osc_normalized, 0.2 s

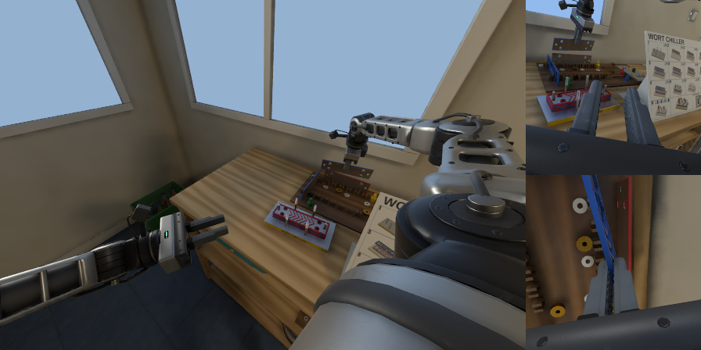R 332 -735 924, 11 -26 -96, 38 -88 28, 4. L 361 -157 1000, -31 -95 0, -95 31 -1, 25. Base. Camera 105 -58 1328, 60 -54 -59, -67 -75 0

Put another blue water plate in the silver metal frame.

[-0.010, 0.162, 0.049, 0.029, 0.020, 0.435, 1.00, 0.000, 0.000, 0.000, 0.000, 0.000, 0.000, 0.55, 0.000, 0.000, 0.000]
